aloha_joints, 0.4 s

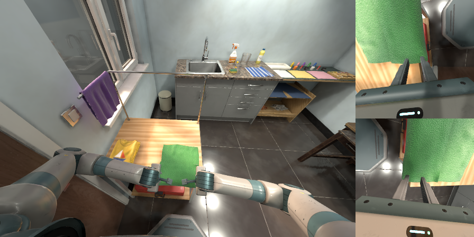R joints 29 31 -82 124 15 -94 -6, 391 -97 844, 31 0 -95, 95 0 31, 36. L joints 45 37 -101 126 19 -85 7, 389 141 843, 31 0 -95, -95 1 -31, 36. Torso joints 902. Base. Head 4 45. Camera 136 6 1629, 70 5 -71, 7 -100 0
[0.784, 0.646, -1.770, 2.195, 0.339, -1.489, 0.128, 0.28, 0.512, 0.540, -1.428, 2.156, 0.264, -1.644, -0.103, 0.28, 0.902, 0.000, 0.000, 0.000, 0.071, 0.786]

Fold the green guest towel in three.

[0.664, 0.635, -1.875, 2.277, -0.097, -1.640, 0.232, 0.35, 0.418, 0.545, -1.567, 2.238, -0.156, -1.696, -0.020, 0.36, 0.902, 0.000, 0.000, 0.000, 0.071, 0.787]
